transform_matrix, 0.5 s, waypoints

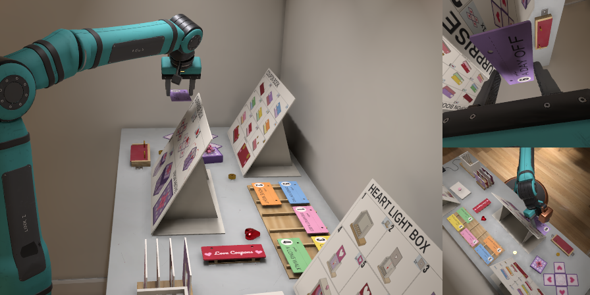R 541 372 287, 12 51 -85, -97 23 0, 57. Base. Camera 46 -1157 727, 36 86 -36, 93 -37 3
matrix: -0.194 -0.973 0.124 0.541 -0.829 0.230 0.510 0.372 -0.525 -0.004 -0.851 0.287; gripper: 0.057
base: 0.000 0.000 0.000

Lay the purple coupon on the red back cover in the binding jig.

matrix: -0.206 -0.971 0.119 0.481 -0.833 0.238 0.500 0.512 -0.514 0.003 -0.858 0.176; gripper: 0.045
